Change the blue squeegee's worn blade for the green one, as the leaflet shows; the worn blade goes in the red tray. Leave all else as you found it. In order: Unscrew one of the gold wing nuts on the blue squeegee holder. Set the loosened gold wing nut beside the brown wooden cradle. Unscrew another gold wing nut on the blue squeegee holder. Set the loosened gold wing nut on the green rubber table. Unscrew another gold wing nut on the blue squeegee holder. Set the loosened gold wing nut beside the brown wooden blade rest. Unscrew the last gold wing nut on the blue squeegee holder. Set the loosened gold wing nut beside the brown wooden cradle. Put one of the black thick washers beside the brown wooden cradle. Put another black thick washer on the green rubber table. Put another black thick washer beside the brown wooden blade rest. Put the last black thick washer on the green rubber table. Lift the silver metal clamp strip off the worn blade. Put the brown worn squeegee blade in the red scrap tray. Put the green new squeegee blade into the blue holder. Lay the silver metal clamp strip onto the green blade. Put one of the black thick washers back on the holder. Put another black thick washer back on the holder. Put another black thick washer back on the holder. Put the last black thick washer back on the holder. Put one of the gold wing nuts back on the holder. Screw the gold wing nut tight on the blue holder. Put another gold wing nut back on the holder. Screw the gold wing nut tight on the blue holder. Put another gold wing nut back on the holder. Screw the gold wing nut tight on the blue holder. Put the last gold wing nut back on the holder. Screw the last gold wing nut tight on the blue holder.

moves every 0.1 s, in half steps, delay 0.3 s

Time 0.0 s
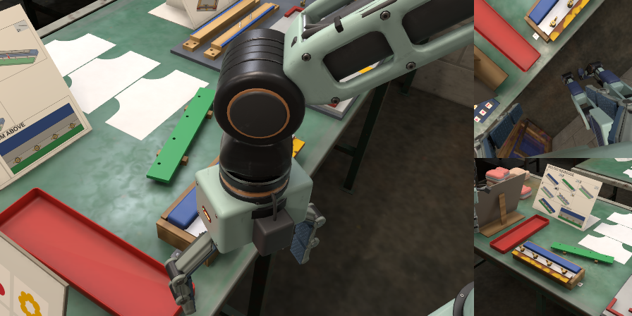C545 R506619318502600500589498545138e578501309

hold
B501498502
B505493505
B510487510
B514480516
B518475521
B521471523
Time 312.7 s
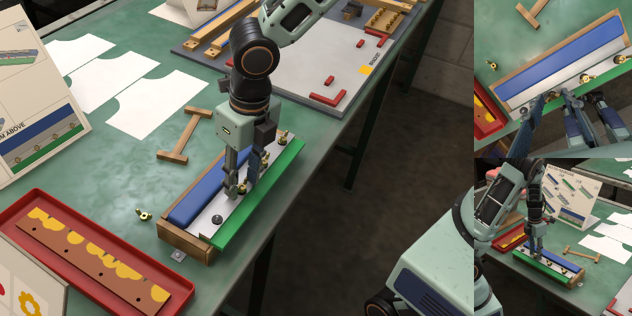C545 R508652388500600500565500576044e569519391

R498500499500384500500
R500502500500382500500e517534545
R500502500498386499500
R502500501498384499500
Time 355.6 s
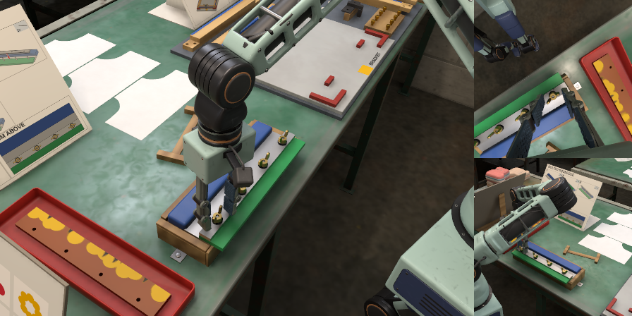C545 R497652370500600500431500427044e564549416

R499502502500398500460e499530513
R500502500500416500460
R500500500500450500466
hold
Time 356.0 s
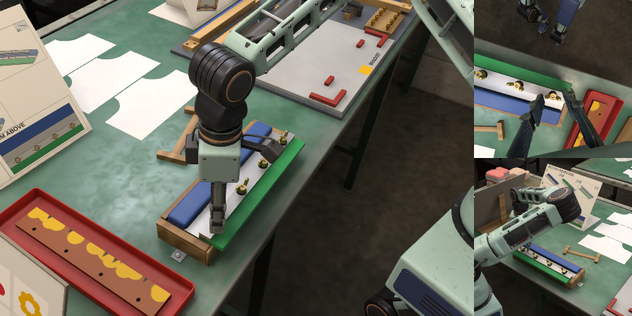C545 R497652370500600500512500401043e564556420

hold
hold
hold
hold
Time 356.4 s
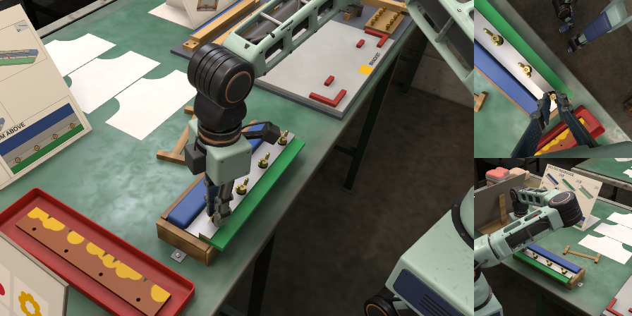C545 R497652370500600500550500413014e564559421

R500500500500546500500e501492498
R500500500500594500500
R500500500500608500500e501470487
R500500500502610501500
R500500500502612501500e498470482
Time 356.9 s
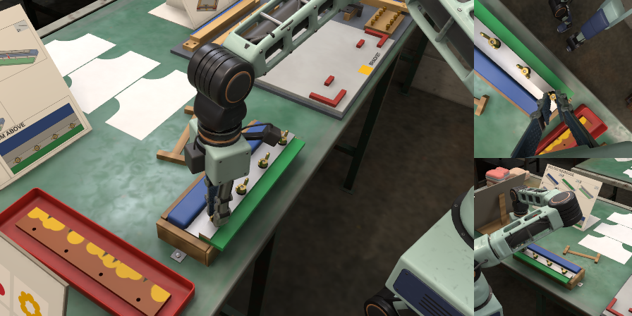C545 R497652370500600500537500407014e564558421

R499500502501612498500
R499500502501612498500
R499500502501610498500e496464477
R499500502502612501500e496466477
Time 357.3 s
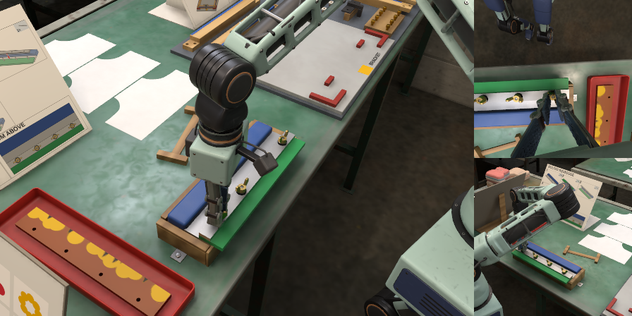C545 R497652370499600500456500410014e564551418

R500500500503612499500
R500500500501612498500e495464470
R499500502501608498500
R501500503501580498500
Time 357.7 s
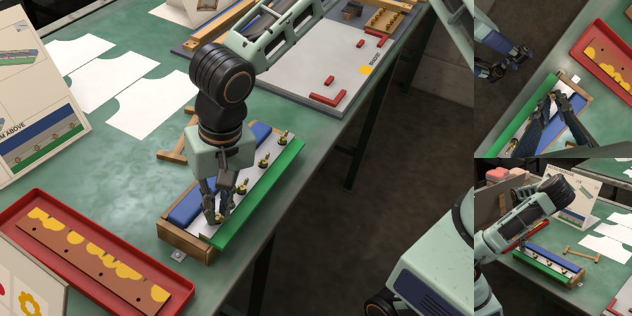C545 R497652370499600499404499473014e564544413

R502500501503556499500e498484484
R502500501503544499500
R502500501500542500500
R502500501500544500500
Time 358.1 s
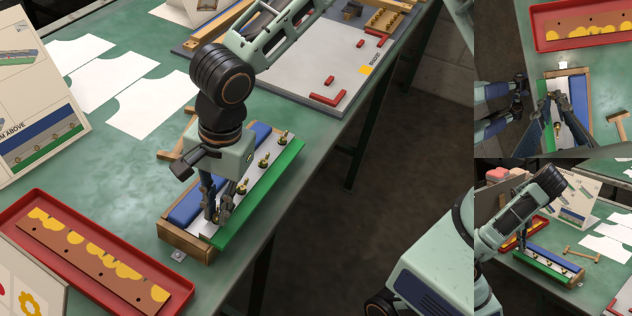C545 R497652370500600500411500546014e563537407

R502500501500544500500
R502500501501542498500
R502500501501542498500
R502500501501532498500
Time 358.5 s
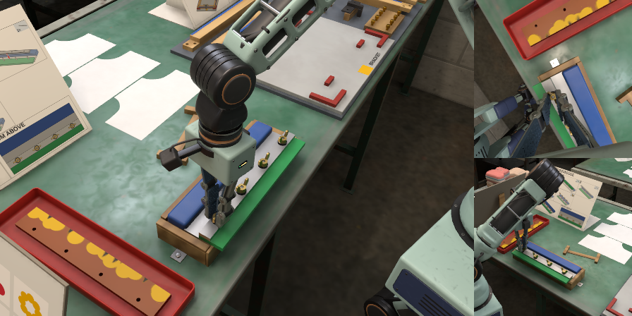C545 R497652370499600500431499572014e563534404

R502500501500522500500e499498497
R502500501500518500500
R502500501500518500500
R500500500500496500500
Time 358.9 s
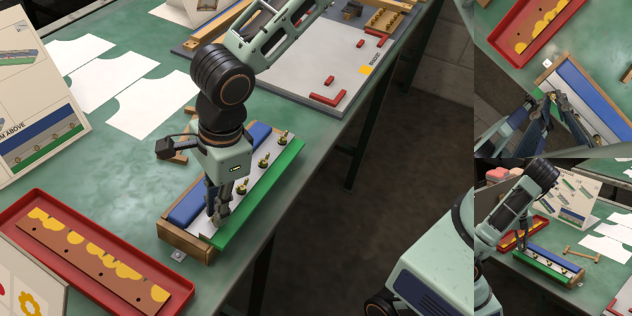C545 R497652370499600500453500588014e562531401

hold
hold
hold
hold
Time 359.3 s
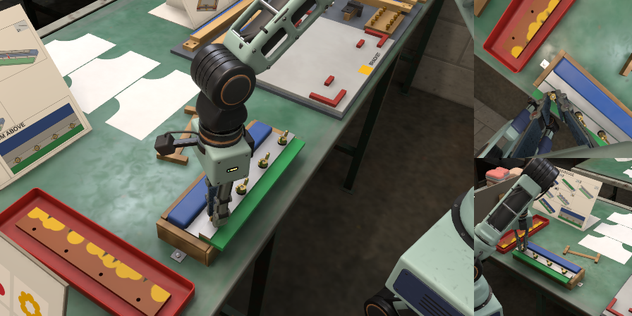C545 R497652370499600500458499591014e562531401

R500500500500498500526
hold
hold
hold
hold
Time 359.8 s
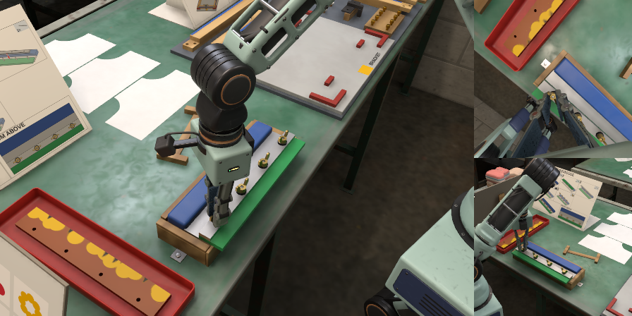C545 R497652370499600500456499590016e562531401

hold
R500492500
R500474500
R500458500
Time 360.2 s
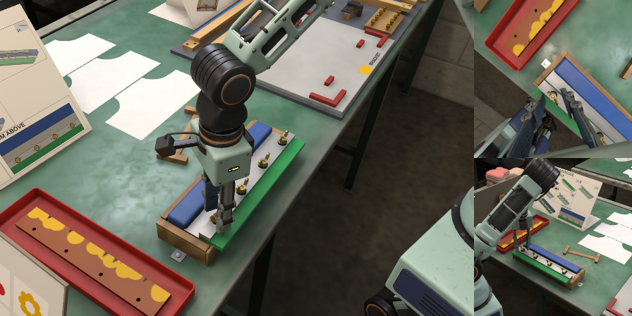C545 R497652370499600500456500590040e562531401

R503450499
R509442495500500500540
R520424486e545464483
R534412479e558456478
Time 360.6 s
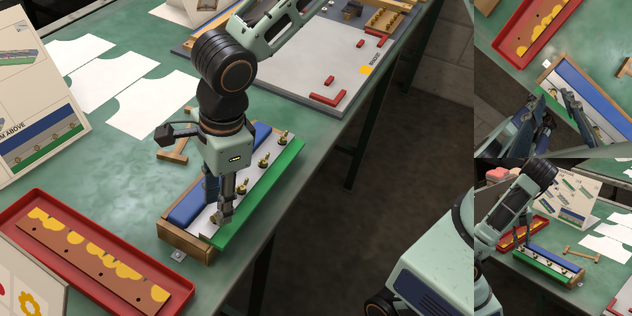C545 R497646370499600500456499590040e565529400

R545412473e566452468
R546426471
R537444476
R526462484
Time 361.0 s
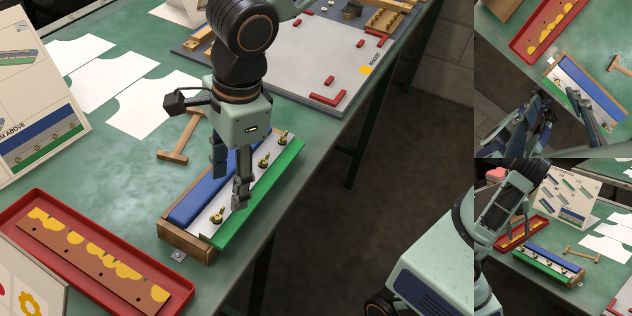C545 R503628366498600500456499590070e575520396

R511484494
hold
hold
R500500500
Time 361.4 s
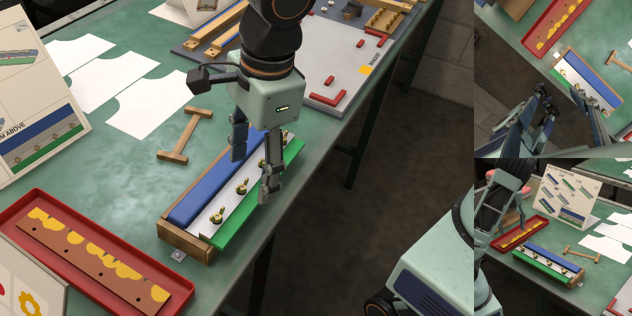C545 R510617362498600501456499590080e586513389

hold
hold
hold
hold
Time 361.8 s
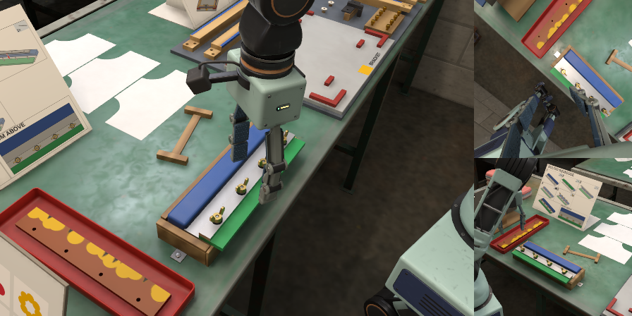C545 R510617362499600500456499590080e586513389

hold
hold
hold
hold
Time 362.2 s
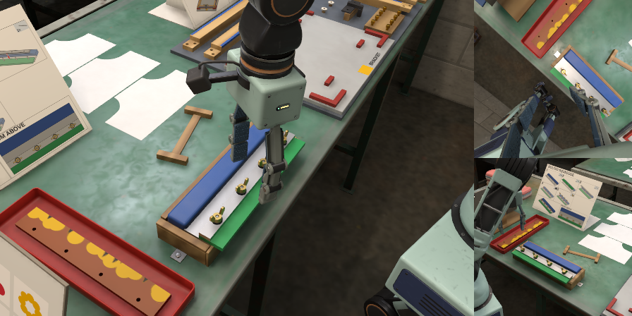C545 R510617362499600500456499590080e586513389

hold
hold
hold
hold
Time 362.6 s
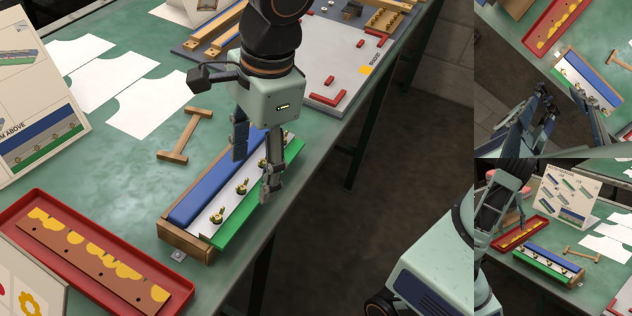C545 R510617362499600500456499590080e586513389

done
